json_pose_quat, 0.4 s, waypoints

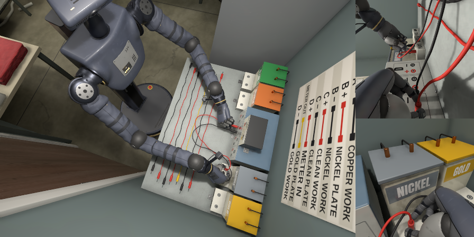R 766 -207 69, 34 48 -81, 82 -57 1, 7, tips 15 31 124, 15 62 125, 6 43 73, -10 41 63, -21 38 59. L 696 24 59, 83 0 -56, -14 97 -21, 7, tips 17 -31 124, 16 -61 126, 7 -46 62, -10 -43 56, -22 -42 51. Base. Camera 573 -275 975, -17 20 -97, 88 48 -5
{"right": {"position": [0.766, -0.207, 0.069], "rotation": [0.141, -0.842, -0.443, -0.274], "gripper": 0.007, "thumb": [0.015, 0.031, 0.124], "index": [0.015, 0.062, 0.125], "middle": [0.006, 0.043, 0.073], "ring": [-0.010, 0.041, 0.063], "little": [-0.021, 0.038, 0.059]}, "left": {"position": [0.696, 0.024, 0.059], "rotation": [0.466, -0.111, 0.876, -0.059], "gripper": 0.007, "thumb": [0.017, -0.031, 0.124], "index": [0.016, -0.061, 0.126], "middle": [0.007, -0.046, 0.062], "ring": [-0.010, -0.043, 0.056], "little": [-0.022, -0.042, 0.051]}, "base": [0.000, 0.000, 0.000]}

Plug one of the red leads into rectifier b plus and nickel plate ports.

{"right": {"position": [0.766, -0.207, 0.084], "rotation": [0.140, -0.841, -0.444, -0.276], "gripper": 0.008, "thumb": [0.014, 0.031, 0.124], "index": [0.015, 0.063, 0.125], "middle": [0.006, 0.043, 0.074], "ring": [-0.010, 0.041, 0.066], "little": [-0.021, 0.039, 0.059]}, "left": {"position": [0.682, 0.023, 0.059], "rotation": [0.466, -0.126, 0.874, -0.051], "gripper": 0.006, "thumb": [0.016, -0.032, 0.125], "index": [0.015, -0.063, 0.126], "middle": [0.007, -0.042, 0.070], "ring": [-0.010, -0.040, 0.063], "little": [-0.021, -0.039, 0.057]}, "base": [0.000, 0.000, -0.001]}
